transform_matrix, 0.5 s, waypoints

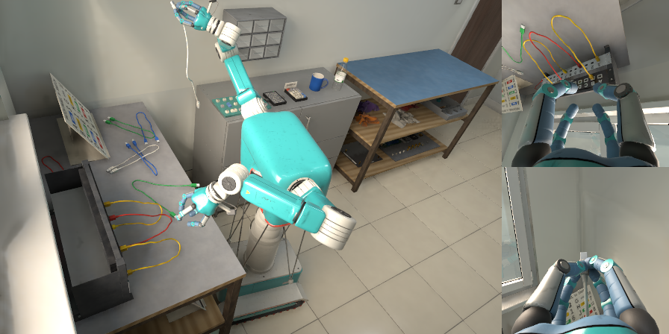R 375 -405 685, 83 -49 28, -18 -70 -68, 3, tips 0 -2 120, 6 0 122, 0 14 122, -16 0 122. L 479 292 324, 54 -21 -82, -31 85 -42, 36, tips 0 25 123, 25 0 123, 0 -25 123, -25 0 123. Base. Camera 644 985 1164, -34 -68 -66, -93 32 14
right matrix: -0.531 -0.184 0.827 0.375 -0.515 -0.705 -0.487 -0.405 0.673 -0.685 0.279 0.685; gripper: 0.003; thumb: 0.000 -0.002 0.120; index: 0.006 0.000 0.122; middle: 0.000 0.014 0.122; ring: -0.016 0.000 0.122
left matrix: -0.786 -0.308 0.536 0.479 -0.478 0.853 -0.209 0.292 -0.393 -0.421 -0.818 0.324; gripper: 0.036; thumb: 0.000 0.025 0.123; index: 0.025 0.000 0.123; middle: 0.000 -0.025 0.123; ring: -0.025 0.000 0.123
base: 0.000 0.000 0.000

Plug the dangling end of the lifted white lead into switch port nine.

right matrix: -0.512 -0.160 0.844 0.398 -0.533 -0.711 -0.459 -0.355 0.673 -0.685 0.279 0.685; gripper: 0.000; thumb: 0.000 0.011 0.111; index: -0.020 0.000 0.102; middle: 0.000 -0.011 0.105; ring: 0.011 0.000 0.104
left matrix: -0.758 -0.314 0.572 0.469 -0.501 0.841 -0.204 0.237 -0.417 -0.441 -0.795 0.313; gripper: 0.037
base: 0.000 0.000 -0.001
